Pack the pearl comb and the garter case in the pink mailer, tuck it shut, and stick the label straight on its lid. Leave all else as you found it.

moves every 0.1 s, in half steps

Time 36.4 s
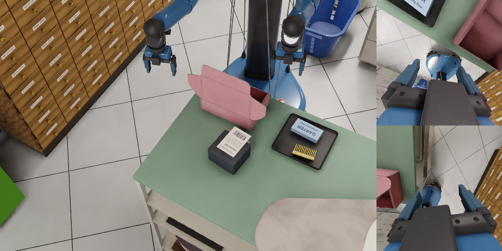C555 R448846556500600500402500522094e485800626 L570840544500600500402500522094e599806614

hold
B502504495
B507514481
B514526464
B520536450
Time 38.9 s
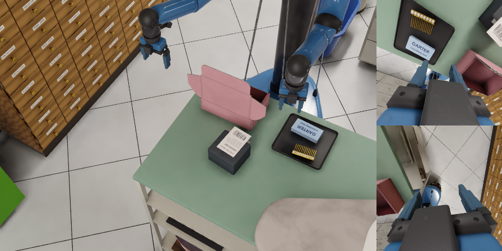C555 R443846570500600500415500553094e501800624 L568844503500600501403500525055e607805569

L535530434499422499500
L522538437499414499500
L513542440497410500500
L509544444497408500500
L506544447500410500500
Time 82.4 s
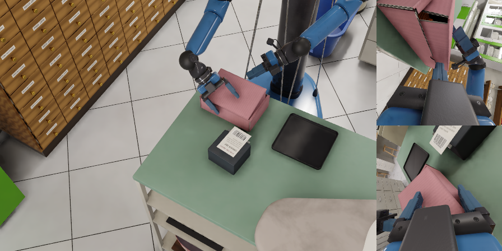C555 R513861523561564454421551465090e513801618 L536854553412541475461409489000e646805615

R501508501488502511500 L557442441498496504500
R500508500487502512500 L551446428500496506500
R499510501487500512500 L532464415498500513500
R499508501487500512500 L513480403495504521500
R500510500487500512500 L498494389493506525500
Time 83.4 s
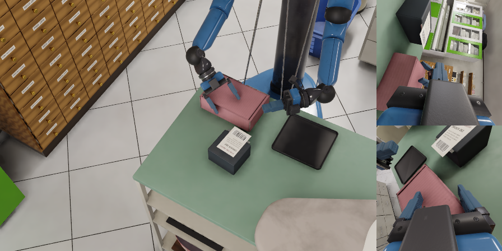C555 R513863523551562440414530458090e518805627 L543844501402505480495400499000e619809583

R494480500 L454514439498504510500
R484456501 L435518467
R477438510501496507500 L452514489
R472432525503492516500
R469426544506486527500
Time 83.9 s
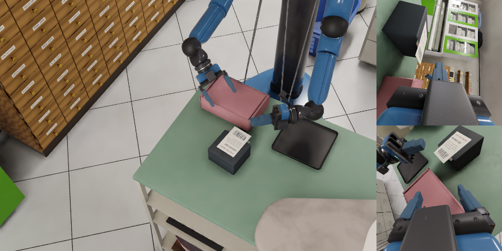C555 R508851525549565442414525456090e518806630 L532847492402500482500400500000e612804566

R466424558506482537500 L503500503
R461424562508480542500
R460430557508480539500
R474456537506486524500
R489484515504494510500
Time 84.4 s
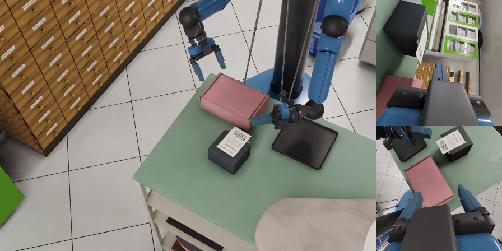C555 R500834539534581452417501444090e520807634 L533847492402500482500400500000e613804567

hold
hold
hold
hold
R500508500e500508500 L500508500e500510500
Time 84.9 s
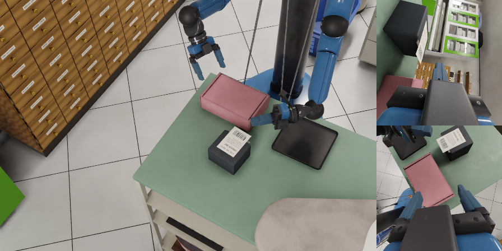C555 R499833540532582453418500443090e519807633 L532847492402500482500400500000e612804567

R500524500e500524500 L500524500e500524500
R500540500e500538500 L500540500e499536499
R500548500e501542501 L500548500e499540496
R500548500e501542501 L500548500e497538494
R500544500e500540500 L500542500e499538496
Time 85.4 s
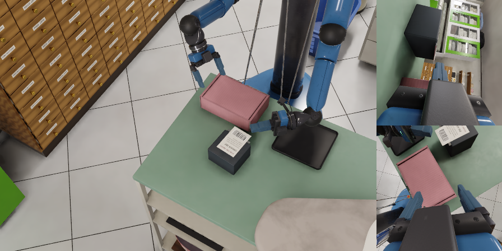C555 R499844540533582453418500443090e520816634 L532858492402500482500400500000e612813566

R500532500e499540499 L500530500e503542506
Re497528497 L500514500e504534510
hold
hold
R501502501
